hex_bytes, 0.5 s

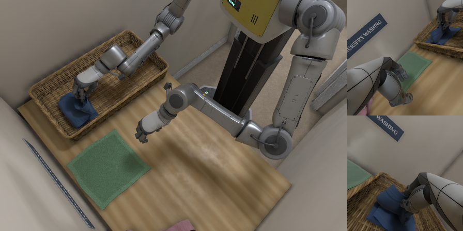R -337 986 586, -38 88 -29, -69 -47 -54, 0, tips 17 43 134, 27 56 136, 6 57 136, -11 52 131. L -39 946 415, 0 100 0, 89 0 45, 42, tips 14 -22 134, 24 -80 135, 7 -80 135, -11 -81 131. Base. Camera 1089, 5 89 46, 100 -6 0

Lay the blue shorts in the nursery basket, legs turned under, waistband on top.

8106C589B7B87FA81FFFF800800800800800800800800800800800800800800800800800800971800800800800800800800800800800800800800800800
